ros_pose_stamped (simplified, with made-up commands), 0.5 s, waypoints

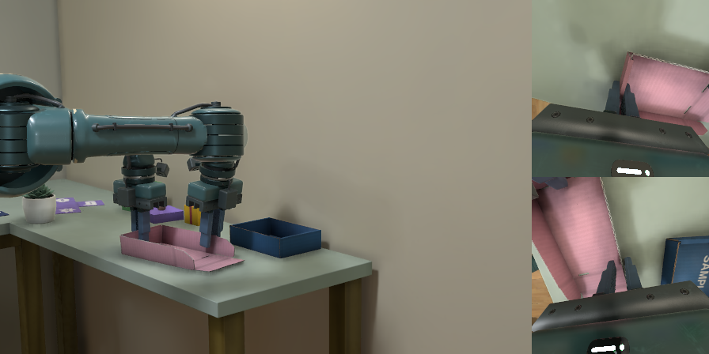R 527 -106 30, -2 16 -99, 100 9 -1, 17. L 458 29 19, 0 0 -100, 10 -100 0, 5. Base. Camera -578 -1406 458, 69 71 -18, 72 -70 -1
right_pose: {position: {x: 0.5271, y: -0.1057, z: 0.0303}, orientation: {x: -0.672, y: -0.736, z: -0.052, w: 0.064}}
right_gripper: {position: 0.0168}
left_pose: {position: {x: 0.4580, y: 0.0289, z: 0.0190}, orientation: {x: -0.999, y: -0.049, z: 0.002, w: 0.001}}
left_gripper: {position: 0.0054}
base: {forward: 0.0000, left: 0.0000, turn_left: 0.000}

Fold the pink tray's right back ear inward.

right_pose: {position: {x: 0.5579, y: -0.1386, z: 0.0503}, orientation: {x: -0.668, y: -0.739, z: -0.060, w: 0.068}}
left_pose: {position: {x: 0.4578, y: 0.0304, z: 0.0096}, orientation: {x: -0.999, y: -0.049, z: 0.002, w: 0.002}}
left_gripper: {position: 0.0000}
